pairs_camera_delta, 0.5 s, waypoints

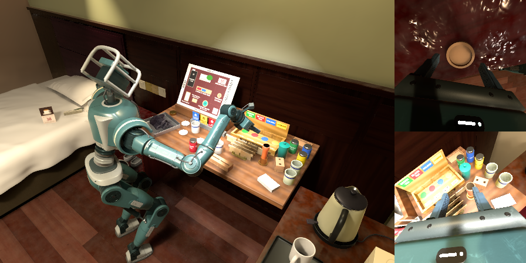R 291 -18 1286, 71 36 60, 38 53 -76, 56. L -582 -37 2151, 0 82 57, 38 53 -76, 93. Base. Camera 1239, 0 -82 -57

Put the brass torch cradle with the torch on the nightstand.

R: position x=+64 y=+137 z=+84 | L: position x=+0 y=-12 z=-9 rotation rx=-0.1 ry=+0.0 rz=+0.0 | base forward=+0 left=+0 turn_left=+0.0
